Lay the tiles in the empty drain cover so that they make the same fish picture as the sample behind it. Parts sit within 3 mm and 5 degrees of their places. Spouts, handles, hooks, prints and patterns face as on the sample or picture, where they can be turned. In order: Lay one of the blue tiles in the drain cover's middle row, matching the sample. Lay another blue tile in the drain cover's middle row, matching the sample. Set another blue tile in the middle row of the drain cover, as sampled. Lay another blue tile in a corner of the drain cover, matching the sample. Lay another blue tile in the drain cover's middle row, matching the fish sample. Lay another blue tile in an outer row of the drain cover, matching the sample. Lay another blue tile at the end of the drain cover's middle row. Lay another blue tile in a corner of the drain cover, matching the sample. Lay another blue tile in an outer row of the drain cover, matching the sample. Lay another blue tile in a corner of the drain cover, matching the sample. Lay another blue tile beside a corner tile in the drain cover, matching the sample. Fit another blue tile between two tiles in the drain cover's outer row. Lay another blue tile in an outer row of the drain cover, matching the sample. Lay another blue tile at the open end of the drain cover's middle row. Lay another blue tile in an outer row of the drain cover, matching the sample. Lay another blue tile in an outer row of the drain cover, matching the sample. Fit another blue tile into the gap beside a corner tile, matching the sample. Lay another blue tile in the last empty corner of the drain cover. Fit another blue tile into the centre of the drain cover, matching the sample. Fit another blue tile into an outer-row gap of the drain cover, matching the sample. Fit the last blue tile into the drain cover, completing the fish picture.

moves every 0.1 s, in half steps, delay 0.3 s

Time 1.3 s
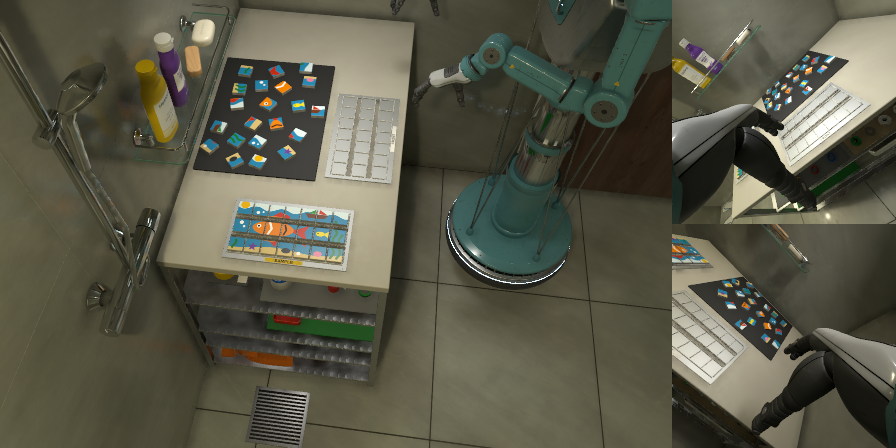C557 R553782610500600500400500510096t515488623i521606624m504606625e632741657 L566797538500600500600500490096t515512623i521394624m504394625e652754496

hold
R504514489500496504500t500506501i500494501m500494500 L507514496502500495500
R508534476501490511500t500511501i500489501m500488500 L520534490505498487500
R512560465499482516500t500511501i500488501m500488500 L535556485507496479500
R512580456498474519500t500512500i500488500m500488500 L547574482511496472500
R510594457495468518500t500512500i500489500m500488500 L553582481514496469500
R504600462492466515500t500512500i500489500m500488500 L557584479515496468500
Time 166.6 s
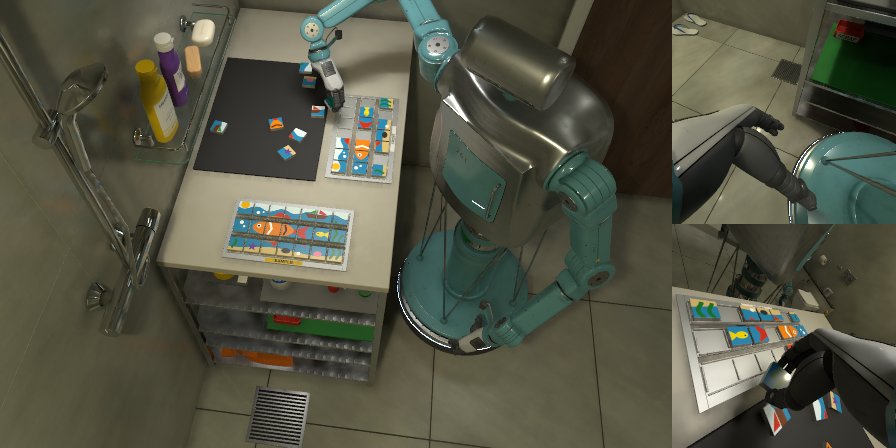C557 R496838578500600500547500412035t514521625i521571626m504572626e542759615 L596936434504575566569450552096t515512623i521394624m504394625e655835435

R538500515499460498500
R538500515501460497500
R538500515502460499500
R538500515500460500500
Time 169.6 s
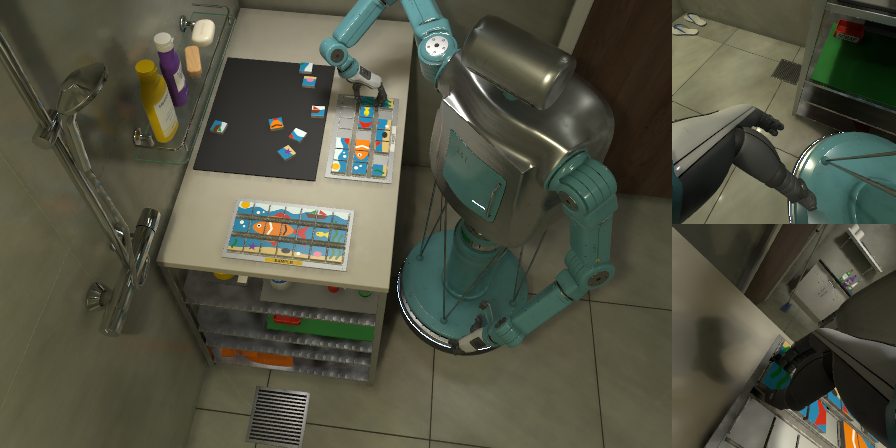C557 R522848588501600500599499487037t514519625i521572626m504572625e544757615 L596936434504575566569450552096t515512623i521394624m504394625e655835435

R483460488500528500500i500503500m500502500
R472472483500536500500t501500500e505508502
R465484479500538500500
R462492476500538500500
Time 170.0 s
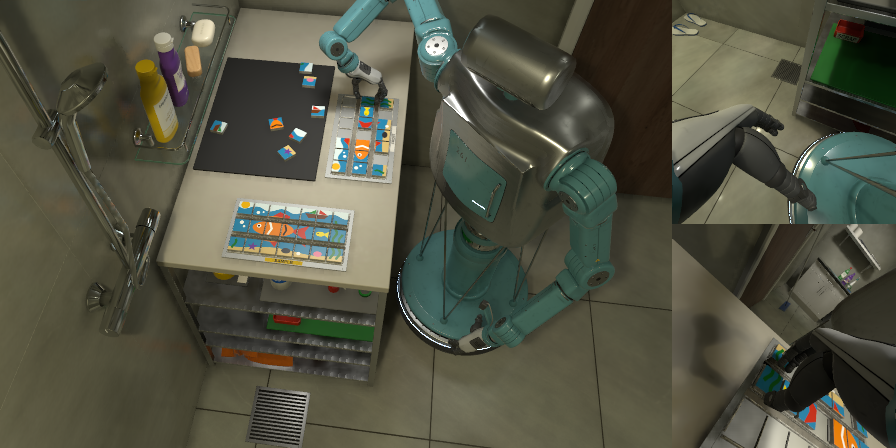C557 R521842587500600500599500483044t514517625i521575626m504576625e547755615 L596936434504575566569450552096t515512623i521394624m504394625e655835435

R461498475500540500500
R461500475500540500500
R461500475500540500500
R461500475500540500500
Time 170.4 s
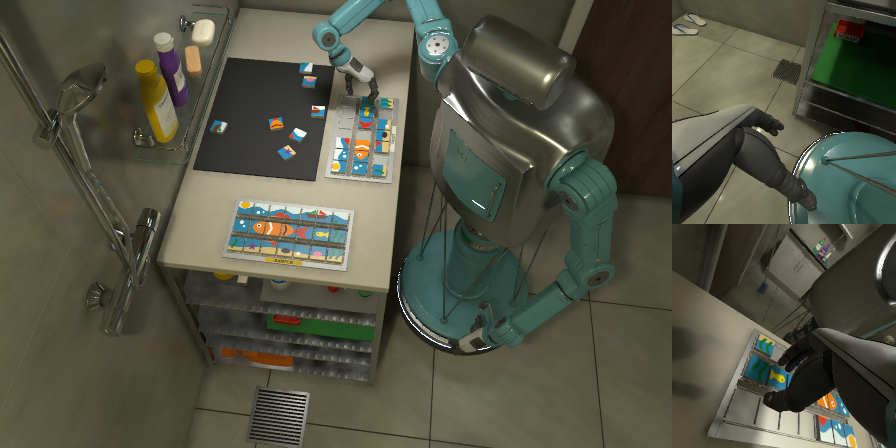C557 R515837583500600500591500458045t515517625i521577625m504577625e547757615 L596936434504575566569450552096t515512623i521394624m504394625e655835435

R462500476500540500500
R464500476500538500500
R464500476498538501500
R462500476498540501500
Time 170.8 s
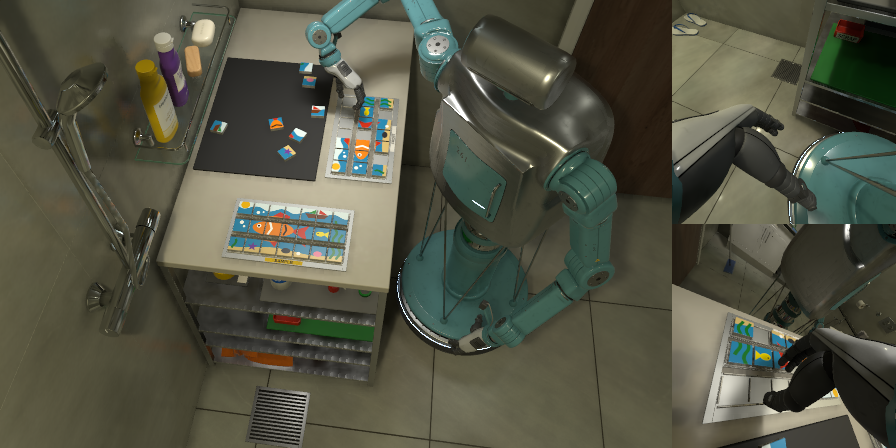C557 R506837578500600500574500433045t515517625i521577625m504577625e543758615 L596936434504575566569450552096t515512623i521394624m504394625e655835435

R462500476501540502500e497508499
R461500475501538502500e495510498
R463500474500538500500
R462500476500540500500
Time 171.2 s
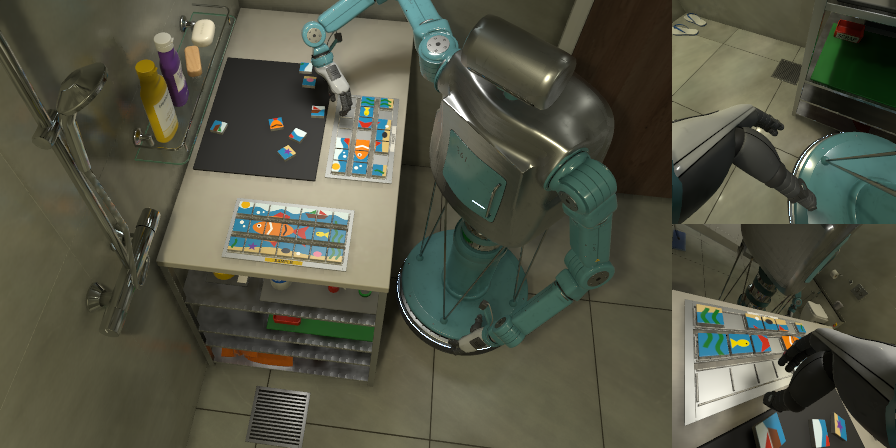C557 R498837573501600500552499415045t515517625i521577625m504577625e541759614 L596936434504575566569450552096t515512623i521394624m504394625e655835435

R462500476500540500500
R462500476498540501500
R464500476499538503500
R464500476501538502500
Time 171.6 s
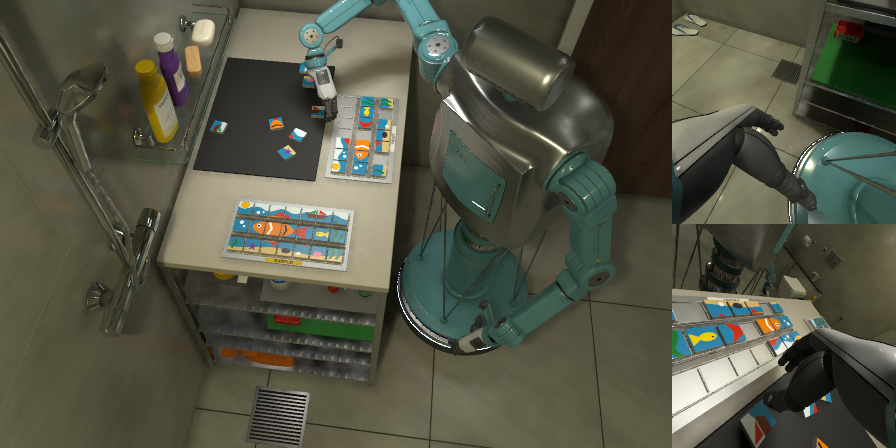C557 R490837567501600500526500403045t515517625i521577625m504577625e540761614 L596936434504575566569450553096t515512623i521394624m504394625e655835435

R461500475500540500500
R462500476500540500500
R462500476500540500500
R464504476501538502500
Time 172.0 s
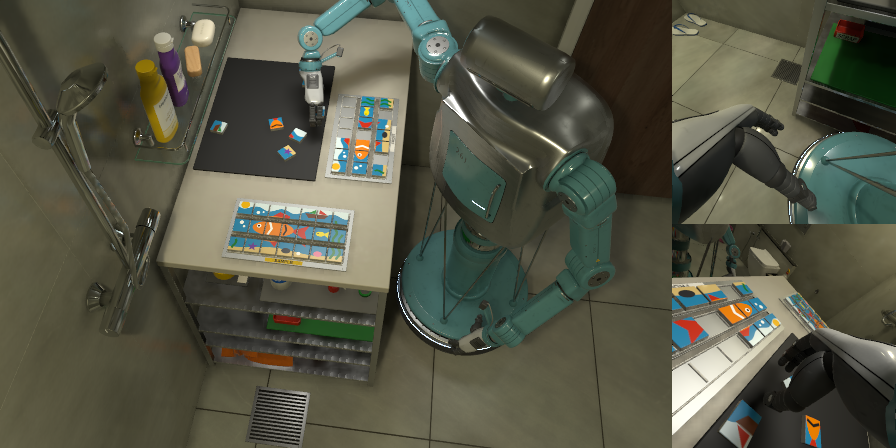C557 R482837562500600500497500400045t515517625i521577625m504577625e538760613 L596936434504575566569450553096t515512623i521394624m504394625e655835435

R464510476499538503500
R468522480498538501500
R477530485500534500500
R488522493500520500500
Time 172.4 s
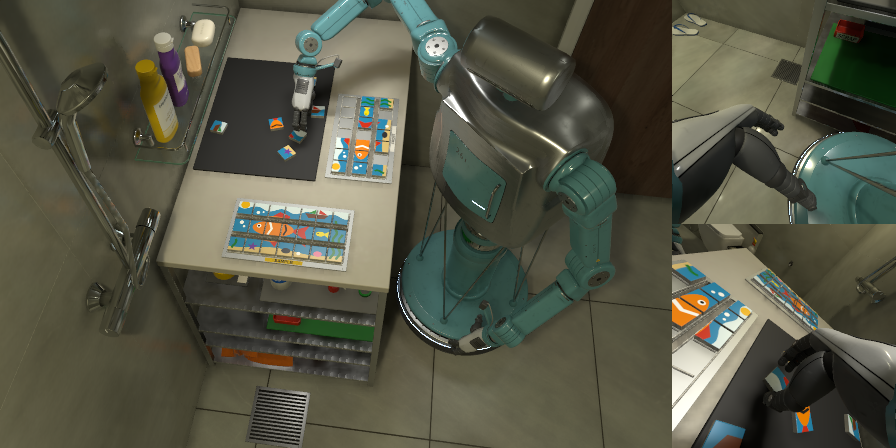C557 R474838557500600501469501405045t515517625i521577625m504577625e535759612 L596936434504575566569450552096t515512623i521394624m504394625e655835435

R496508497
hold
hold
R501512497t500499500i500502500m500502500
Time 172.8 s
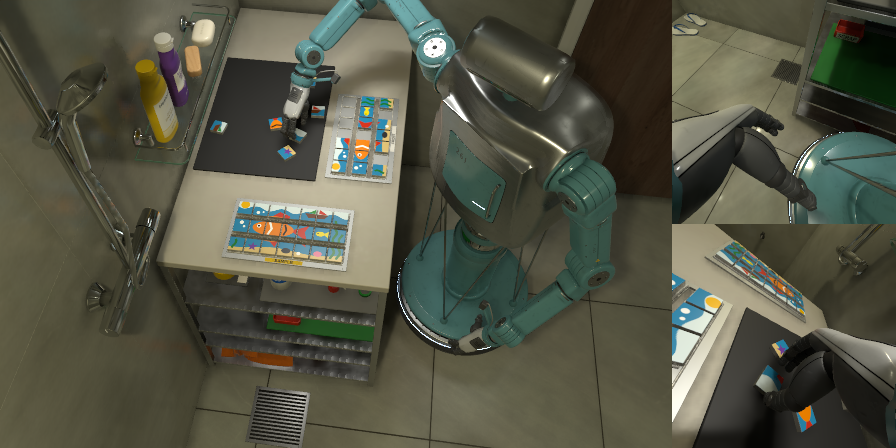C557 R469842554500600500448500414045t515517625i521577625m504577625e530759610 L596936434504575566569450552096t515512623i521394624m504394625e655835435

R501522497
R500526500i500501500
R500522500
R500514500
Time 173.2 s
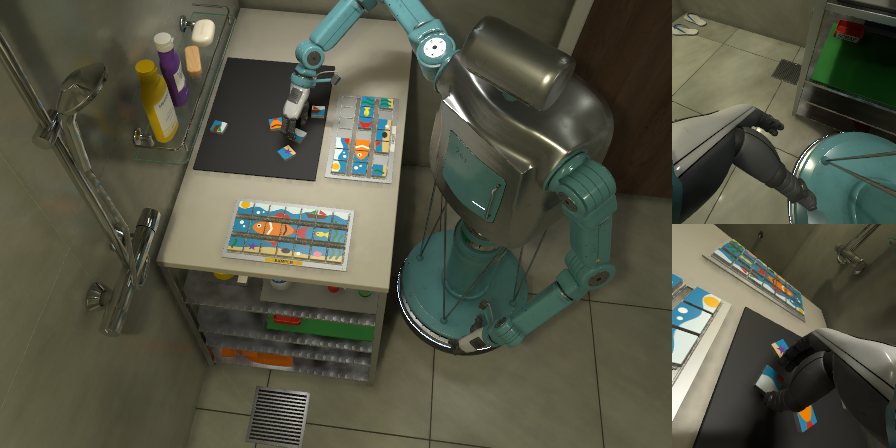C557 R469843554500600500448500415045t515517625i521577625m504577625e530759610 L596936434504575566569450552096t515512623i521394624m504394625e655835435

hold
hold
hold
hold
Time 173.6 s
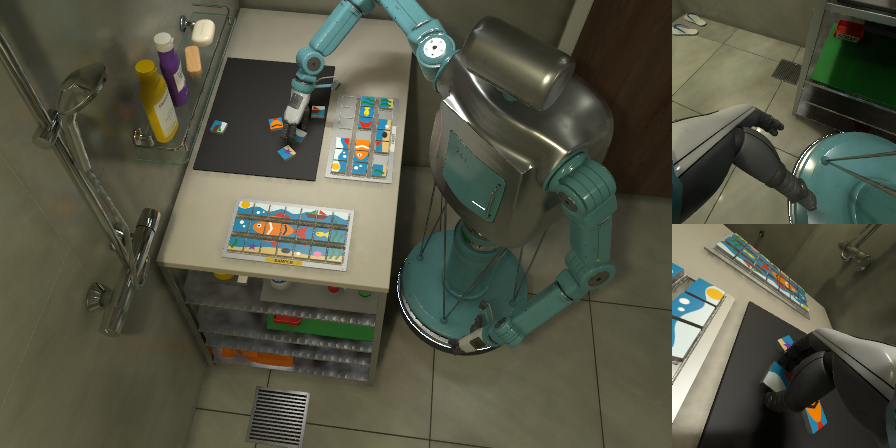C557 R469848554500600500448500414047t515516625i521578625m504579625e528760609 L596936434504575566569450552096t515512623i521394624m504394625e655835435

Rt500504500i500497500m500497500
Rt500506500i500495500m500492500
Ri500495500m500495500
Rt500505500i500495500m500495500
Rt500500499i500495500m501500500
Rt500502499i500499500m500499500
Rt500507498i500497499m500498499
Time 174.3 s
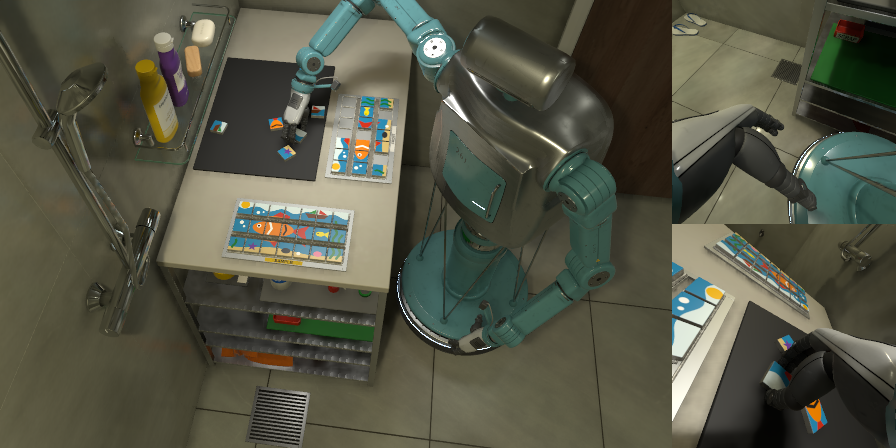C557 R469848554500600500448500414039t515520625i521574625m504573625e528760609 L596936434504575566569450552096t515512623i521394624m504394625e655835435

Rt501512498i500495499m500497499
Rt501512498i500494499m500496499
hold
R500496500i500493499
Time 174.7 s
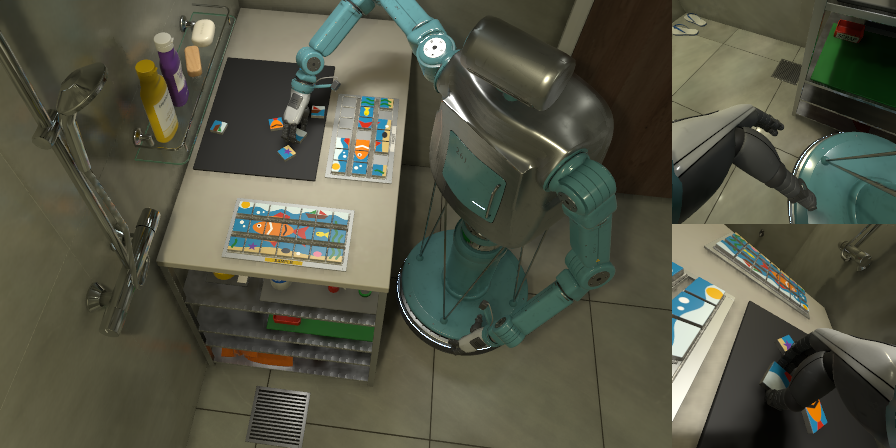C557 R469848554500600500448500414037t515520624i521573626m504573625e528760609 L596936434504575566569450552096t515512623i521394624m504394625e655835435

R500480500
R500464500
R507460501500488500500
R513466500500474500500
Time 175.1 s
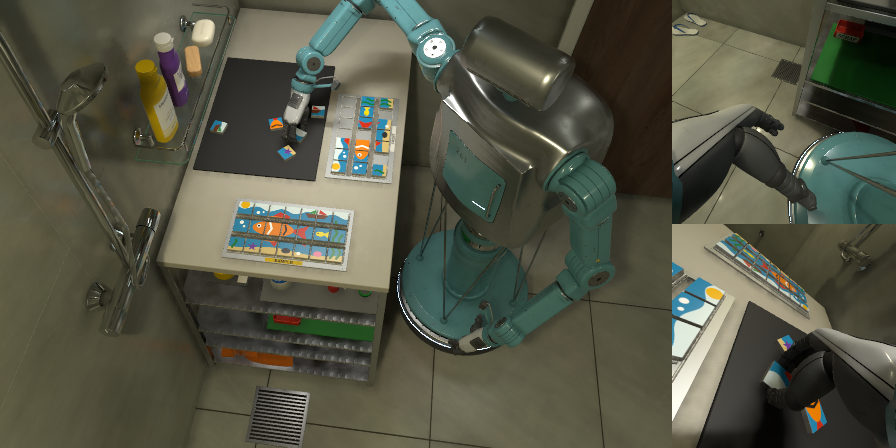C557 R469847554500600500448500414036t515522624i521572626m504573625e528760609 L596936434504575566569450552096t515512623i521394624m504394625e655835435

R518476500500464500500
R521484501500460500500
R523492502500460500500
R526498503500460500500
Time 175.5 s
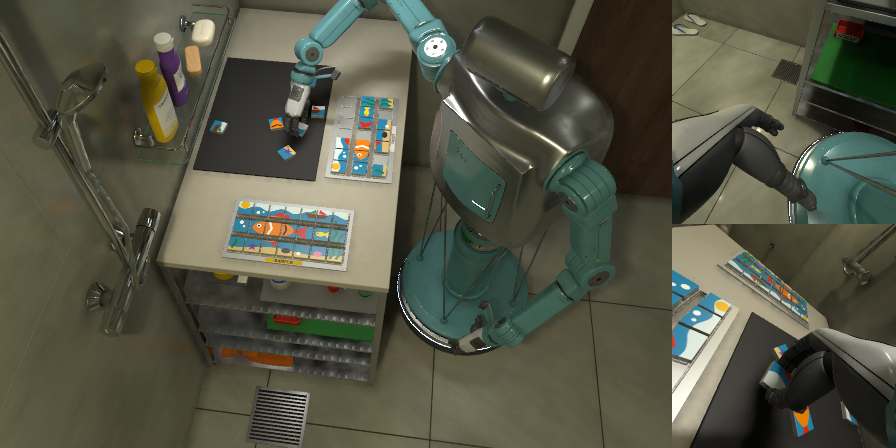C557 R471840554500600500459500409036t515522624i521572626m504573625e531759611 L596936434504575566569450552096t515512623i521394624m504394625e655835435

R526500503499460498500
R525500501499460498500
R523500502500460500500
R526500503500460500500
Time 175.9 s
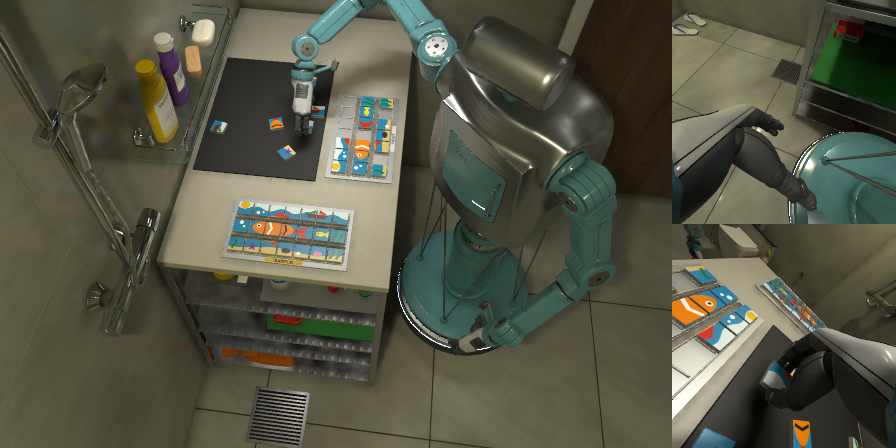C557 R476838554500600500487500401036t515522624i521572626m504573625e532760611 L596936434504575566569450552096t515512623i521394624m504394625e655835435

R526500503502462499500
R523500502502462499500
R523500502500460500500
R526500503500460500500
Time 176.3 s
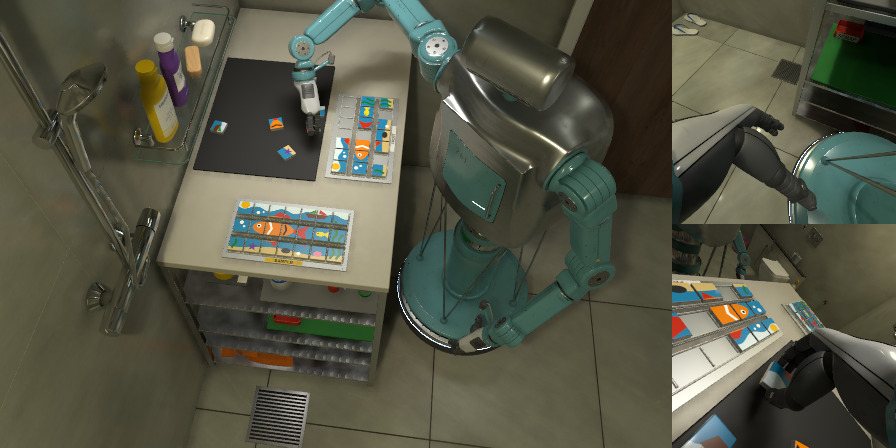C557 R481838555500600500517500401036t515522624i521572626m504573625e530761610 L596936434504575566569450552096t515512623i521394624m504394625e655835435

R526500503500460500500
R525500501500460500500
R525500501500460500500
R526500503502462499500
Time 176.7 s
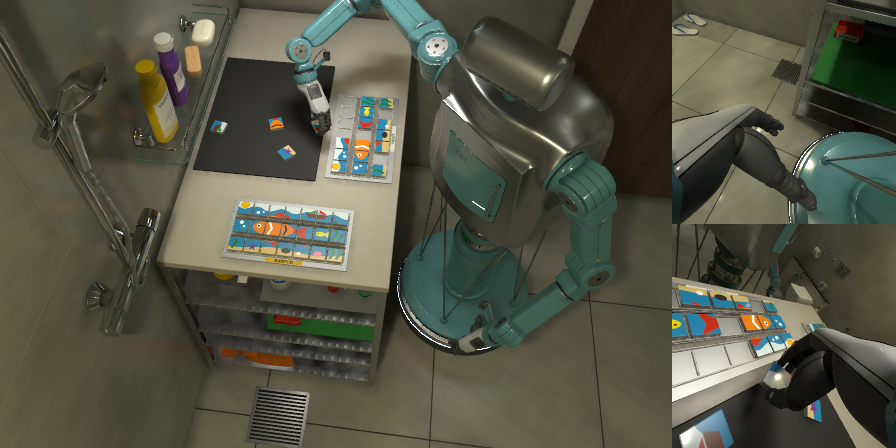C557 R487838555500600500544500410036t515522624i521572626m504573625e528762609 L596936434504575566569450552096t515512623i521394624m504394625e655835435

R524500504502462499500
R525500501499460498500
R525500501500460500500
R525500501500460500500
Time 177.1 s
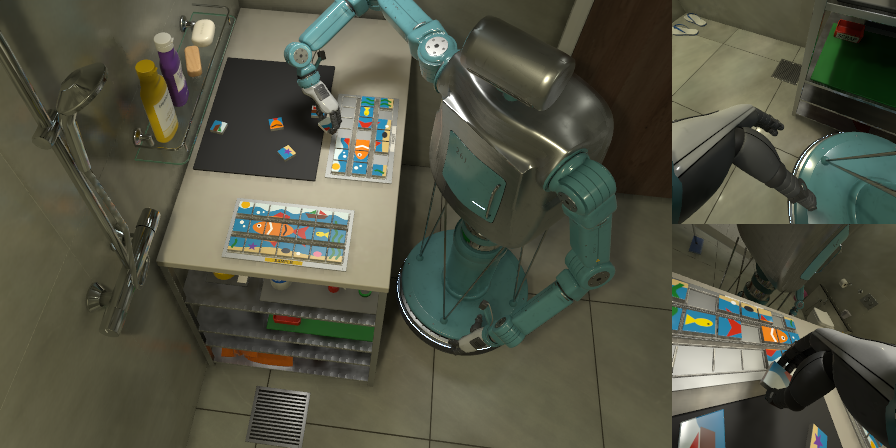C557 R492838556500600500568500426036t515522624i521572626m504573625e526762608 L596936434504575566569450552096t515512623i521394624m504394625e655835435

R525500501500460500500
R523500502500462500500
R524504504502462499500
R524508504502460499500
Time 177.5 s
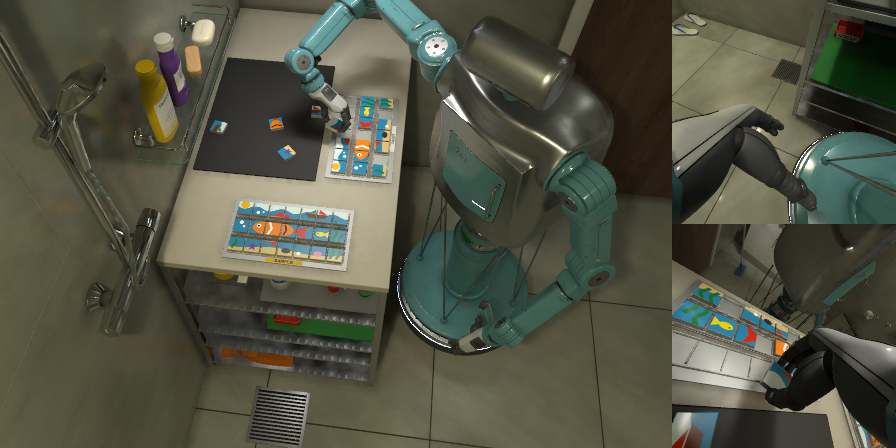C557 R497838556500600500586500449036t515522624i521572626m504573625e523763607 L596936434504575566569450552096t515512623i521394624m504394625e655835435

R521520501499462498500
R516528501499468498500
R510522502500480500500
hold
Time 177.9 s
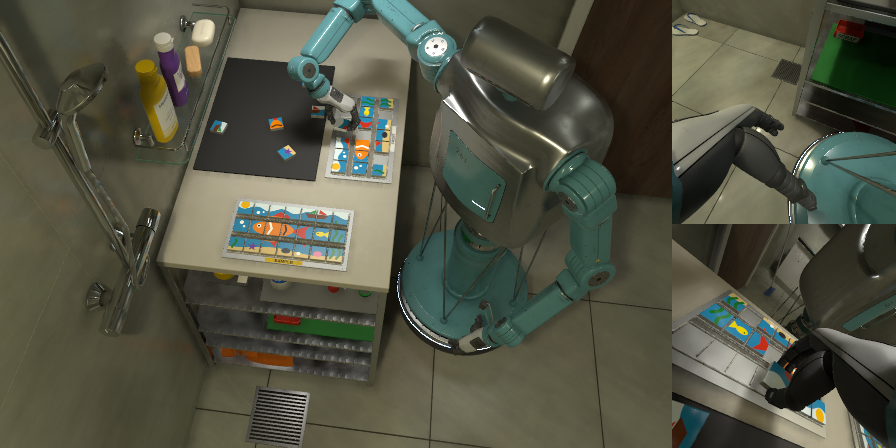C557 R502840557500600500597500476036t515522624i521572626m504573625e521763606 L596936434504575566569450552096t515512623i521394624m504394625e655835435

hold
hold
R500510500
R500520500
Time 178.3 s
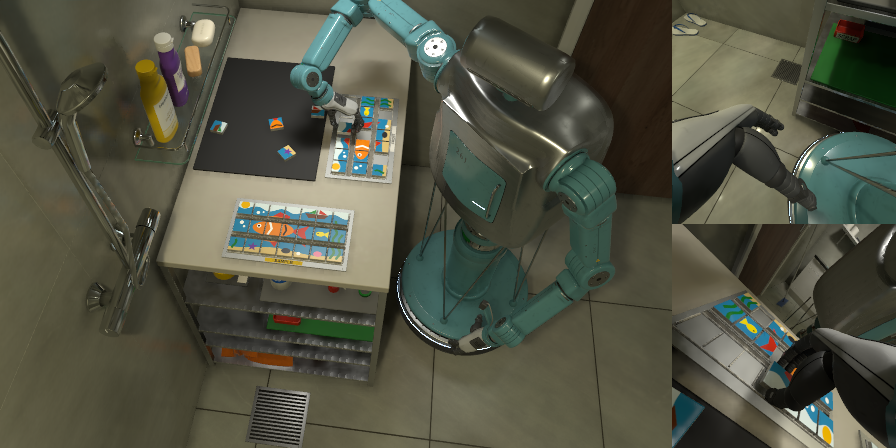C557 R504843557500600500599500488036t515522624i521572626m504573625e519764604 L596936434504575566569450552096t515512623i521394624m504394625e655835435

R500526500
R500522500
R499512498
R500504500
hold
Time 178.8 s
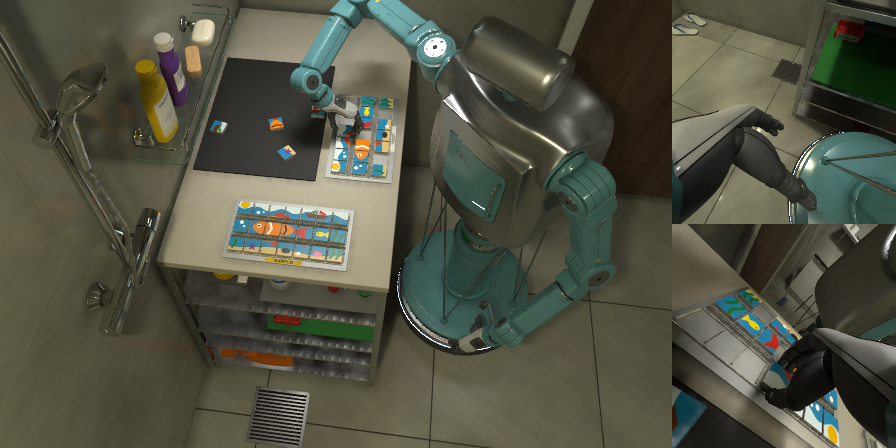C557 R504847557500600500599500488036t515522624i521572626m504573625e518765603 L596936434504575566569450552096t515512623i521394624m504394625e655835435

hold
R500502500t501505499i499496499m500498499
Rt501500500i500499500m500499500
Rt500499500i500501500m500501500
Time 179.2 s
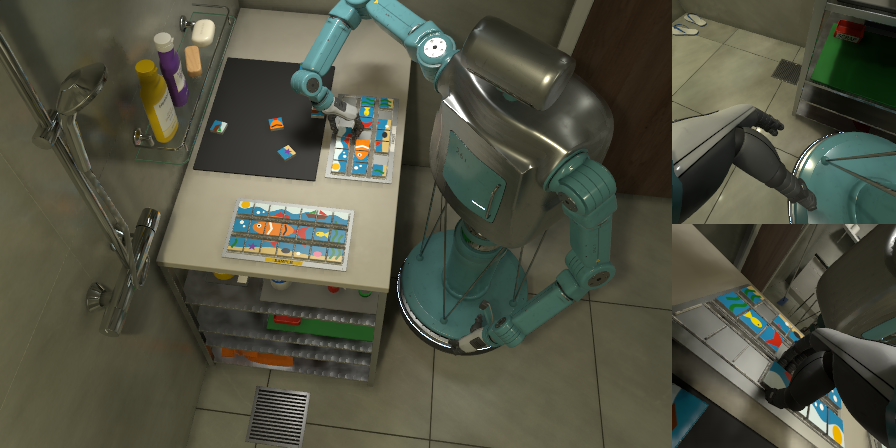C557 R504848557500600500599500488036t515522624i521572626m504573625e517765603 L596936434504575566569450552096t515512623i521394624m504394625e655835435

R498498501t500499500i500502500m500502500
R498480501t500498500i500503500m500503500
R497460499i500503500m500503500
R491452500500512500500
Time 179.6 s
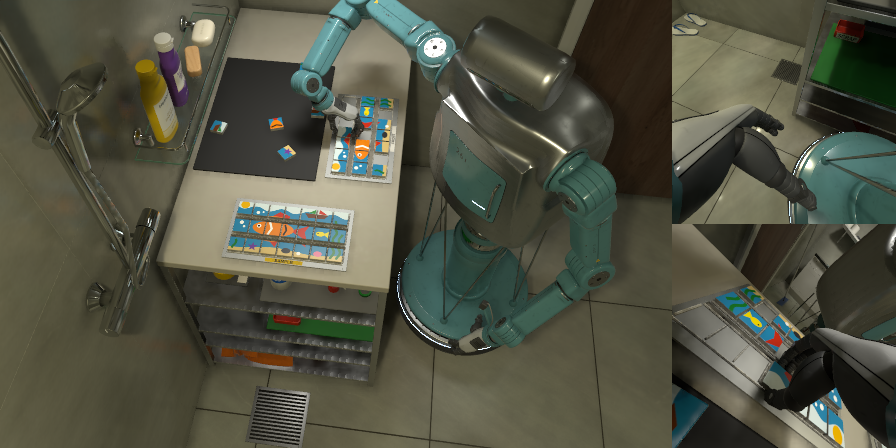C557 R504848557500600500599500488038t515520624i521573626m504573625e517765603 L596936434504575566569450552096t515512623i521394624m504394625e655835435

R482460500500528500500t500499500e520498514 Le500498500
R470472503500536500500t500499500
R463484502500538500500
R461492501500540500500
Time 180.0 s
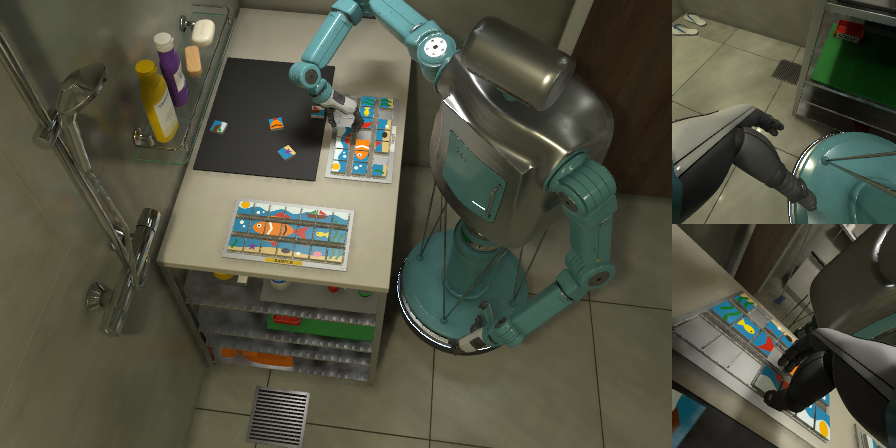C557 R502840557500600500598500482043t515518624i521576626m504576625e519764604 L596936434504575566569450552096t515512623i521394624m504394625e655835435

R459498502500540500500
R459500502500540500500
R459500502500540500500
R459500502500540500500
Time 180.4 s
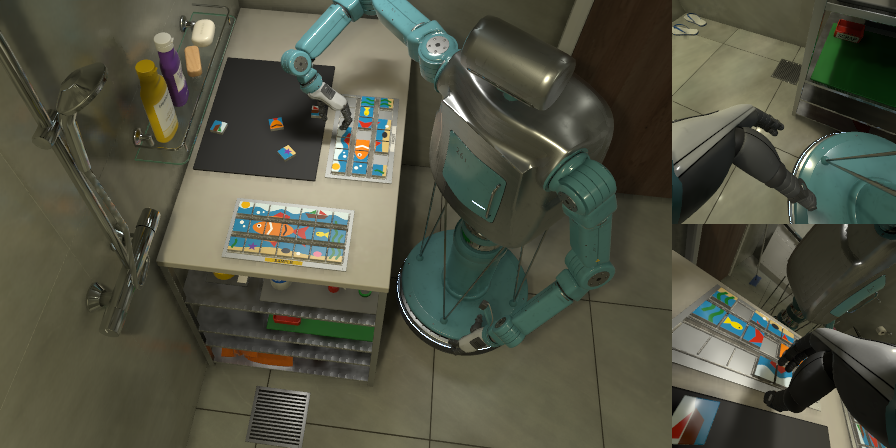C557 R495837557500600500589500455044t515518624i521576626m504577625e521764606 L596936434504575566569450552096t515512623i521394624m504394625e655835435

R459500502500540500500
R461500501501540502500
R461500501501540502500
R460500504500540500500
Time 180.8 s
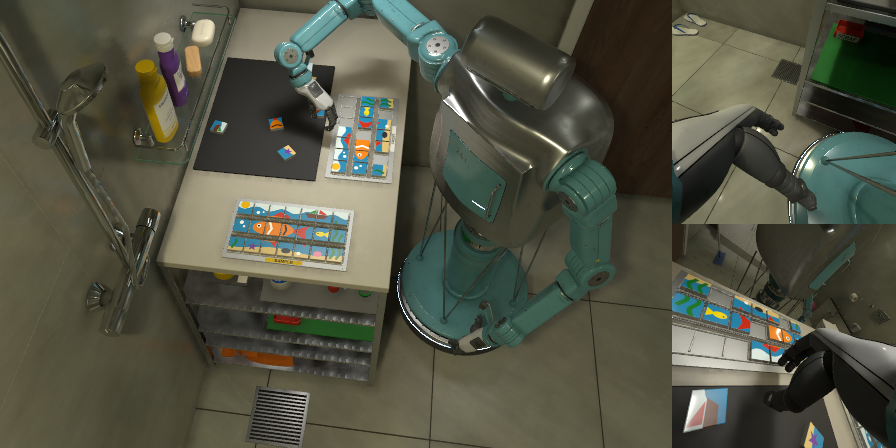C557 R486837558501600500572500431044t515518624i521576626m504577625e521764606 L596936434504575566569450552096t515512623i521394624m504394625e655835435

R459500502500540500500
R459502502500540500500
R459500502501540502500
R462500503501540502500
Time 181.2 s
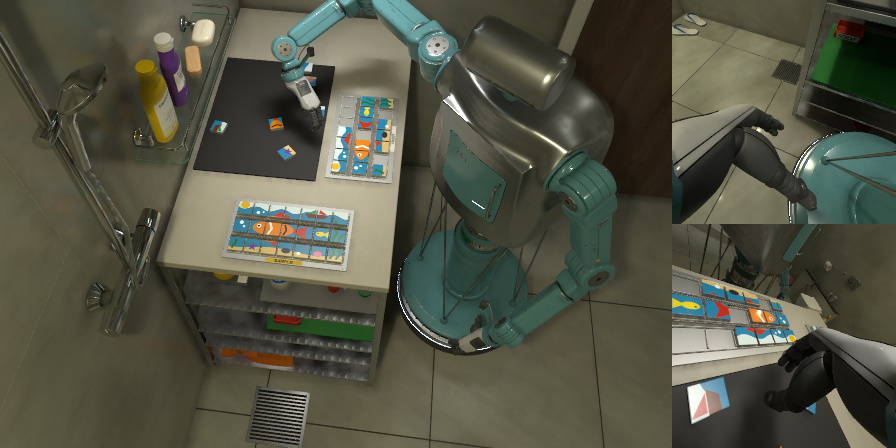C557 R478837558501600500549500413044t515518624i521576626m504577625e521764606 L596936434504575566569450552096t515512623i521394624m504394625e655835435

R462500503498540501500
R459500502498540501500
R459500502500540500500
R459500502501540502500
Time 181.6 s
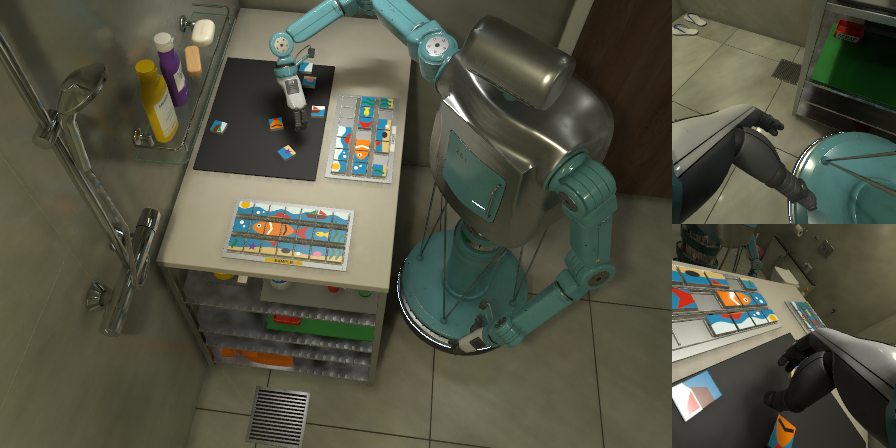C557 R469837559500600500522500402044t515518624i521576626m504577625e521764606 L596936434504575566569450552096t515512623i521394624m504394625e655835435

R461500501501540502500
R460500504500540500500
R460500504500540500500
R459500502500540500500
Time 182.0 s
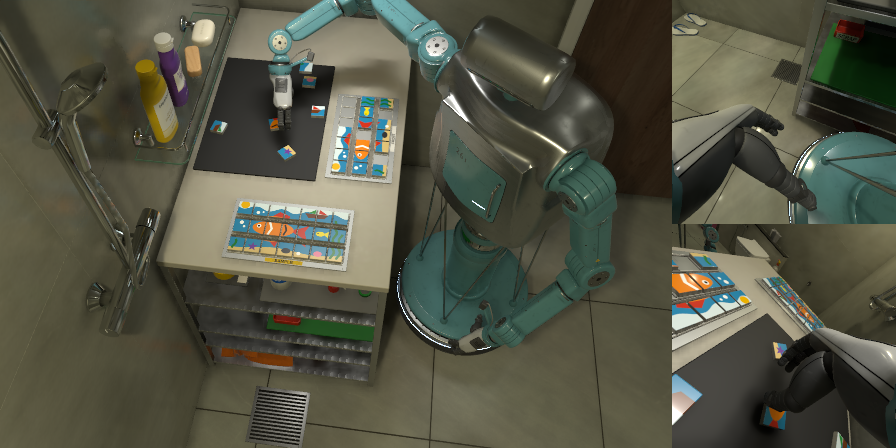C557 R460837559500600500492500400044t515518624i521576626m504577625e521764605 L596936434504575566569450552096t515512623i521394624m504394625e655835435

R461500501501538502500
R461500501501538502500
R461500501500540500500
R459500502500540500500
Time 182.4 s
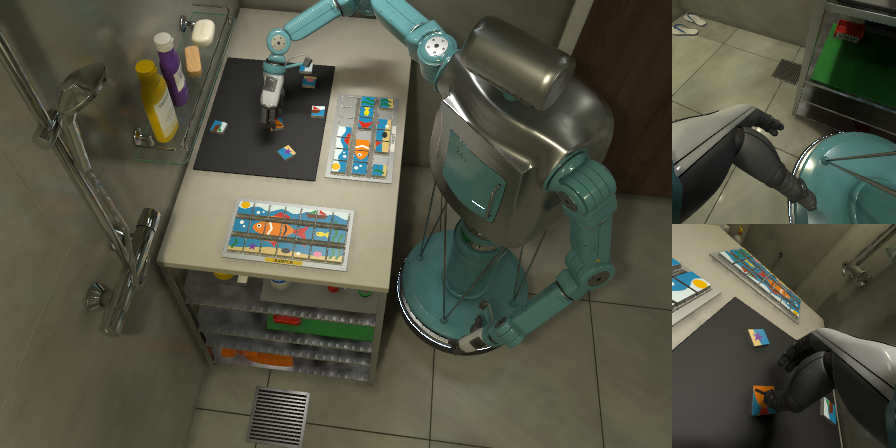C557 R452837560501600500464500407044t515518624i521576626m504577625e520764605 L596936434504575566569450552096t515512623i521394624m504394625e655835435

R459500502501540502500
R460500504501540502500
R461500501500540500500
R461500501500540500500
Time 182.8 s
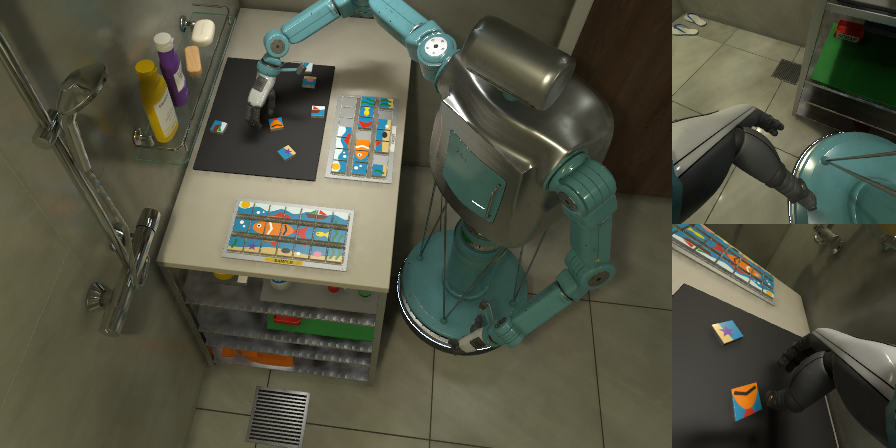C557 R443837560501600500439500421044t515518624i521576626m504577625e518764604 L596936434504575566569450552096t515512623i521394624m504394625e655835435

R459500502500542500500
R459500502498542501500
R459500502499540503500
R459500502501540502500
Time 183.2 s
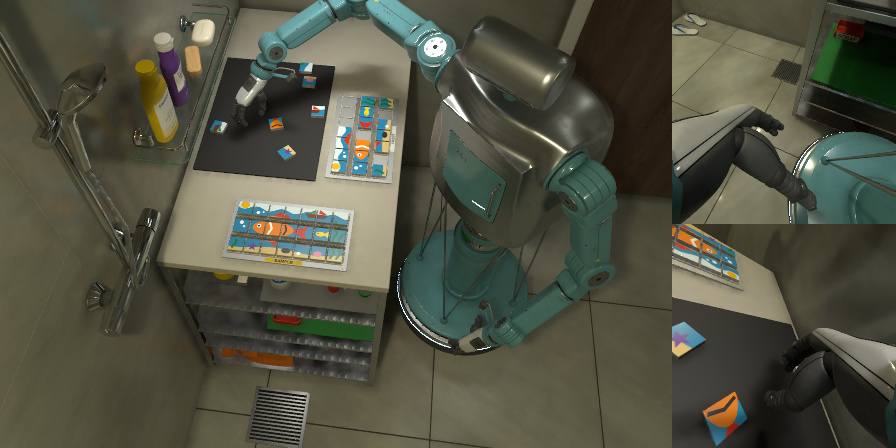C557 R435838561501600500419501442044t515518624i521576626m504577625e516765602 L596936434504575566569450552096t515512623i521394624m504394625e655835435

R459500502500540500500
R459498502500540500500
R460498504500542500500
R461500501500542500500e470504470
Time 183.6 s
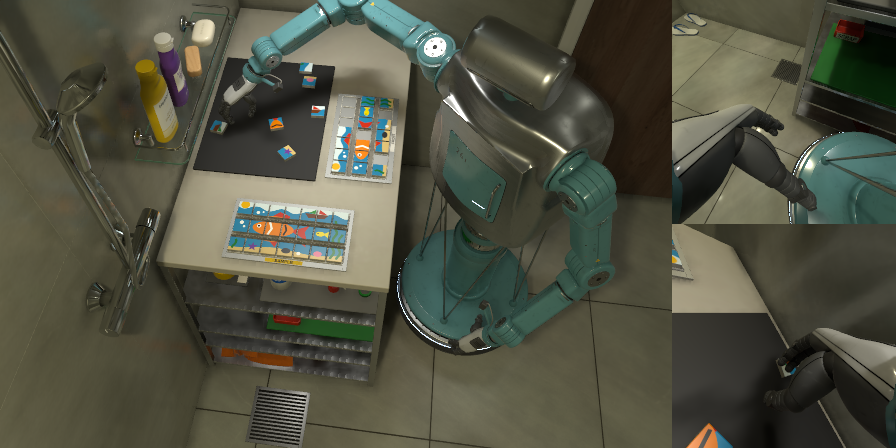C557 R426838561500600500405500468044t515518624i521576626m504577625e512766599 L596936434504575566569450552096t515512623i521394624m504394625e655835435

R461502501500540500500
R459502502501540502500
R462512503503540501500
R467522501501538502500
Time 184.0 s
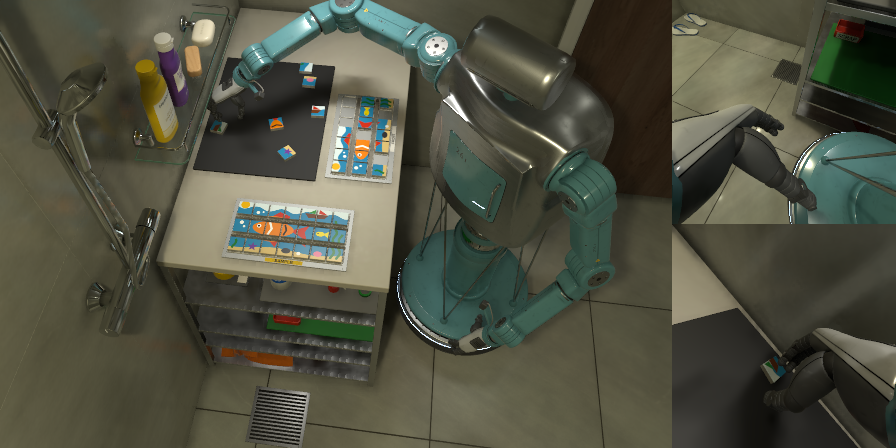C557 R418837562500600499400500497044t515518624i521576626m504577625e506769593 L596936434504575566569450553096t515512623i521394624m504394625e655835435

R476530501500534500500
R487524502500520500500
hold
hold
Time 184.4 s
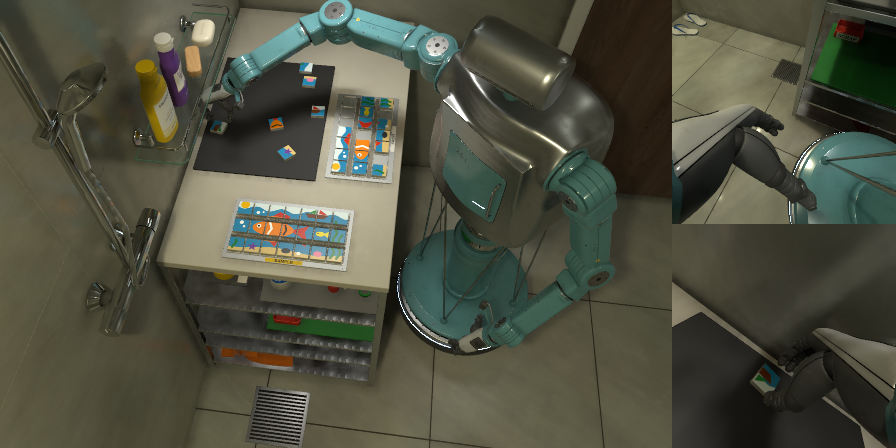C557 R410841562500600500403500525044t515518624i521576626m504577625e499771585 L596936434504575566569450552096t515512623i521394624m504394625e655835435

hold
R498510496500500500500t500498500i500502500m500502500
R497522495
R498526496t500498500
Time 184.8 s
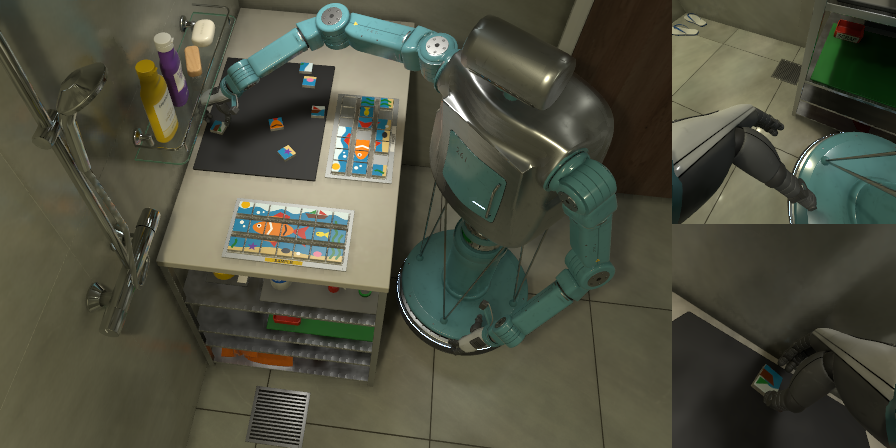C557 R409843562500600500405500531044t515518624i521576626m504577625e498773581 L596936434504575566569450552096t515512623i521394624m504394625e655835435

R500520500
R500512500
hold
hold
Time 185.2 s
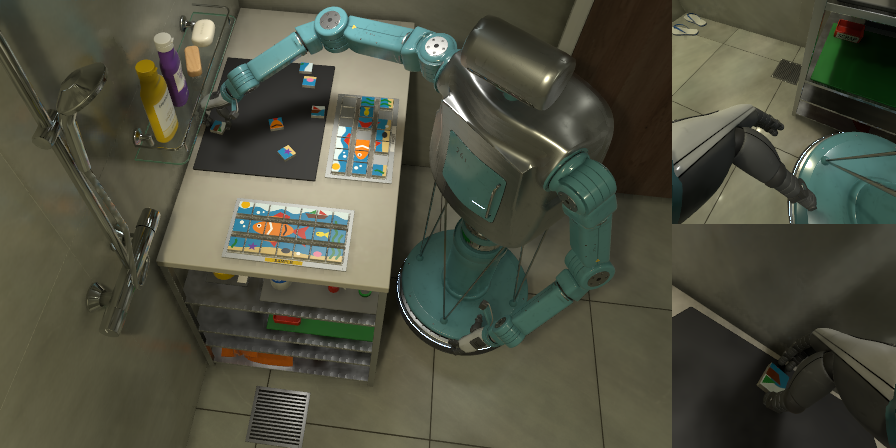C557 R409847562500600500405500531047t515516624i521578626m504578625e497774580 L596936434504575566569450552096t515512623i521394624m504394625e655835435

hold
Rt500505500i500495500m500494500
R500500500m500490500
R500502500t500505500i500495500m500495500
Rt500504500i500494500m500495500
Rt500501500i500498500m500499500
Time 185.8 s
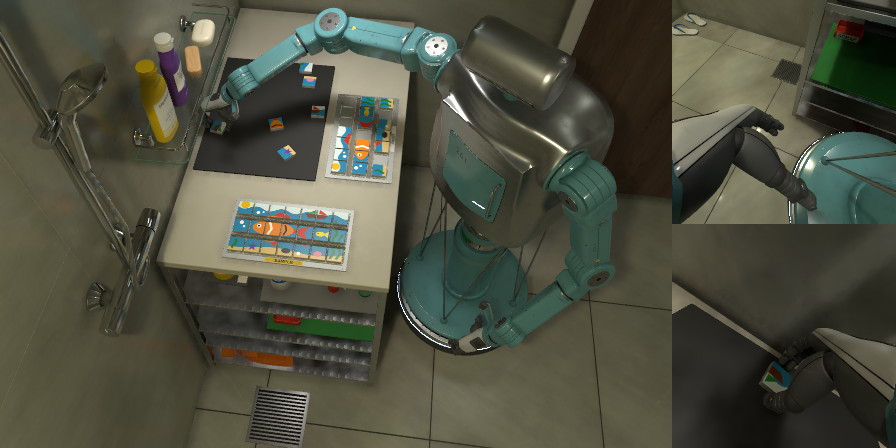C557 R409848562500600500405500531046t515516624i521577626m504577625e497775579 L596936434504575566569450552096t515512623i521394624m504394625e655835435

Rt500505499i500497499m500497499
Rt500509499i500495499m500497499
Rt500510498
R500500500t500511498i499493499m500495499
R500498500
R500488500
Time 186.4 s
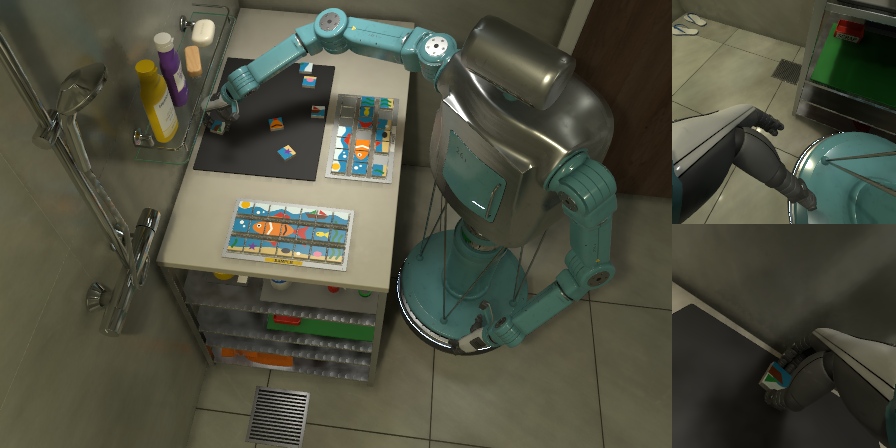C557 R409848562500600500405500531036t515521624i521572625m504571625e497775579 L596936434504575566569450552096t515512623i521394624m504394625e655835435

R500472500
R504460500500494500500
R514460502500480500500
R524468504500468500500
R535478503500462500500
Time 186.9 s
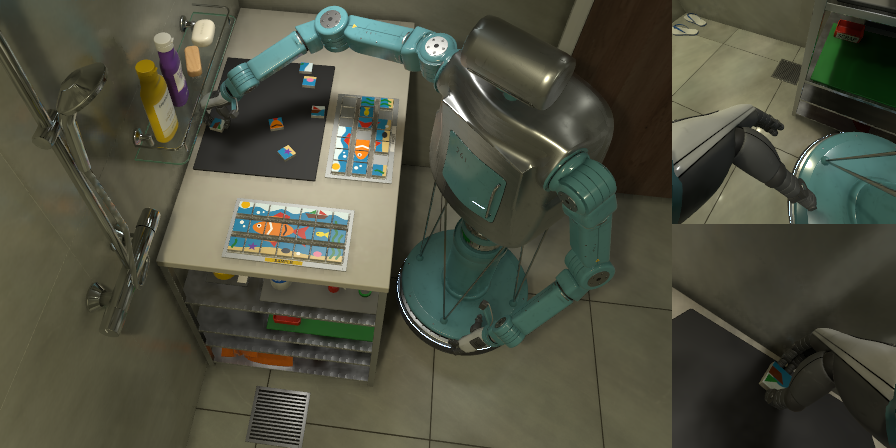C557 R409844562500600500405500530036t515521624i521571626m504571626e497774580 L596936434504575566569450552096t515512623i521394624m504394625e655835435

R538488501500460500500
R541496502499460498500
R541498502499460498500
R541498502500460500500
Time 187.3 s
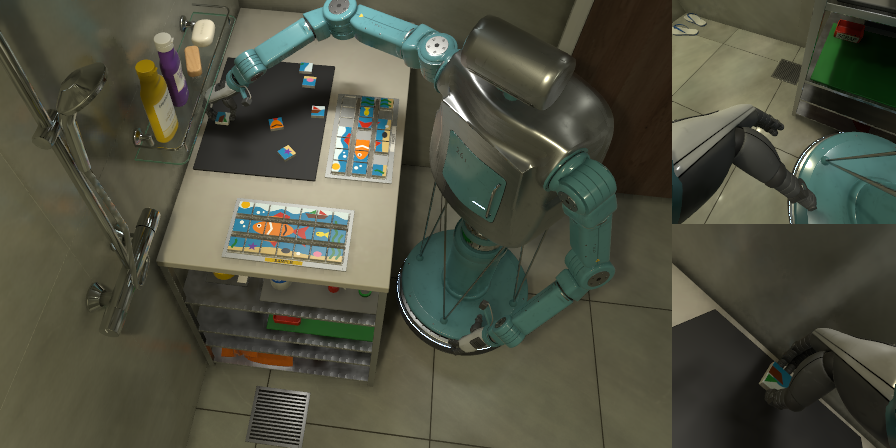C557 R415838562500600500400500508036t515521624i521571626m504571626e502770588 L596936434504575566569450552096t515512623i521394624m504394625e655835435

R541500502500460500500
R542502504499460498500
R542500504499460498500
R541500502500460500500
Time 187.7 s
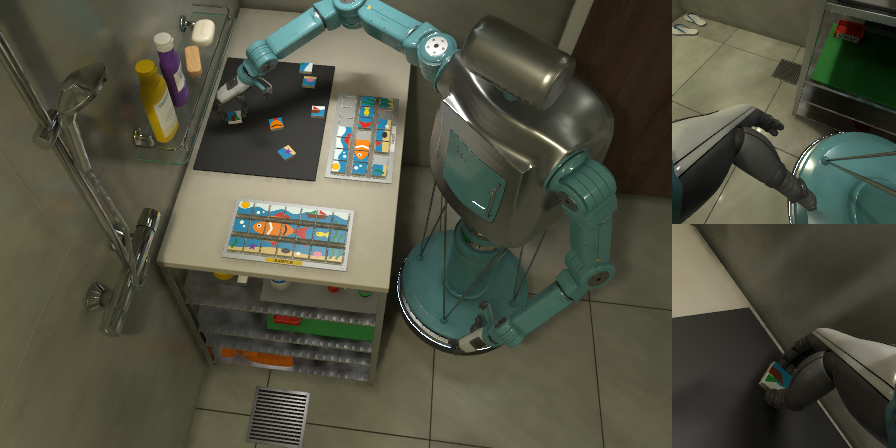C557 R423838563500600501402500479036t515521624i521571626m504571626e509768596 L596936434504575566569450552096t515512623i521394624m504394625e655835435

R541500502500460500500
R541500502500460500500
R542500504500458500500
R541500502499458498500
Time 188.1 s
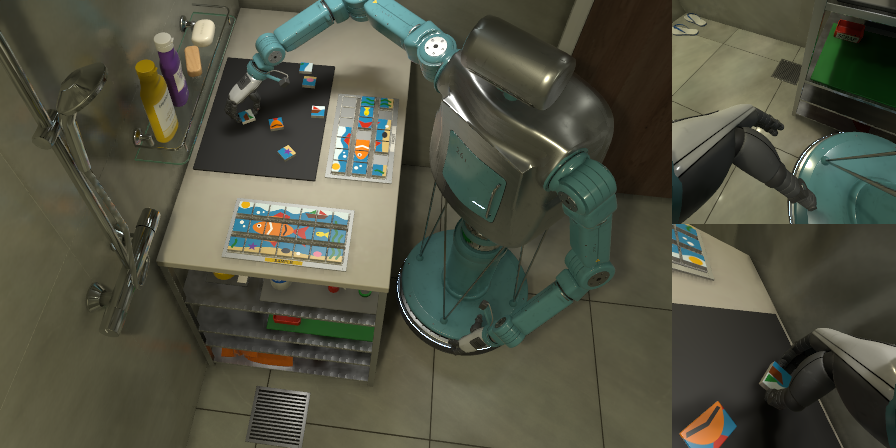C557 R432838563500600500413500452036t515521624i521571626m504571626e514765601 L596936434504575566569450552096t515512623i521394624m504394625e655835435

R541498502499460498500
R541500502500460500500
R541500502500458500500
R541500502500458500500
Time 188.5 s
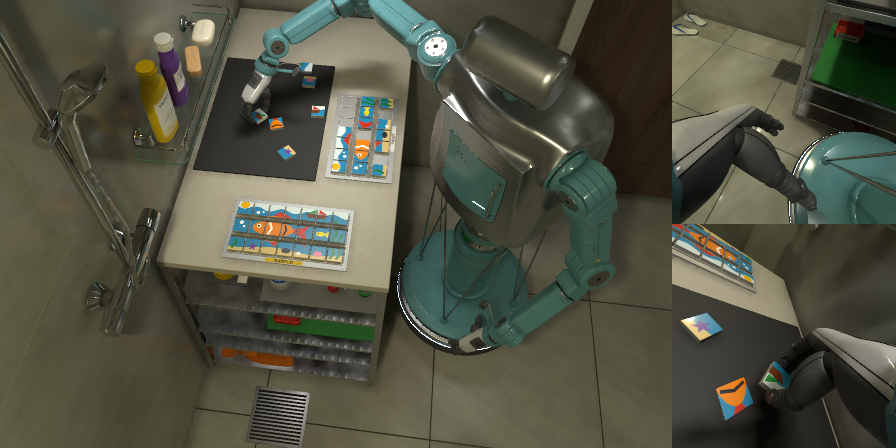C557 R441838564500600500430500428036t515521624i521571626m504571626e518764604 L596936434504575566569450552096t515512623i521394624m504394625e655835435

R541500502500460500500e511504508
R542500504500460500500e508506507
R541500502500460500500e506502504
R539500503499460498500e504502503
